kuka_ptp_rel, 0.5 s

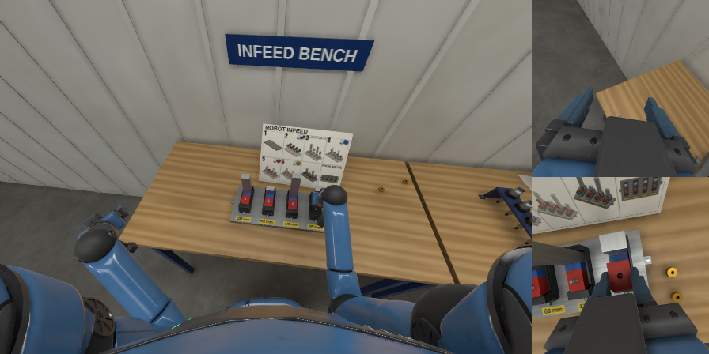R joints 2 0 111 -2 -87 6, 521 -244 114, 42 -6 -91, -15 -99 -1, 38. L joints 43 -10 138 0 -75 4, 393 507 265, 58 55 -60, 71 -70 5, 94. Torso joints 783. Base. Camera 105 -2 851, 61 -2 -80, -3 -100 0

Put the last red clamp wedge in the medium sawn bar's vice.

R: PTP_REL {A1 -0.28, A2 -0.73, A3 -0.60, A4 -0.56, A5 2.16, A6 0.22}
R: GRIP(0.0)
